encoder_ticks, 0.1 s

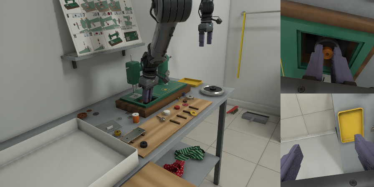R joints 61 84 -123 129 -36 -36 116, 158 -365 254, 0 0 -100, 0 100 0, 94. L joints -27 21 -34 92 11 -50 31, 196 178 57, 20 1 -98, -2 100 0, 19. Torso joints 691. Base. Camera -430 854 449, 66 -66 -36, -73 -68 -7
2741,3009,646,3520,1643,1633,3373,94,1746,2283,1660,3099,2171,1478,2406,19,691,0,0,2048

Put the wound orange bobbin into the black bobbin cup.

2741,3009,646,3520,1643,1633,3373,94,1766,2242,1731,3084,2049,1385,2426,13,691,0,0,2048
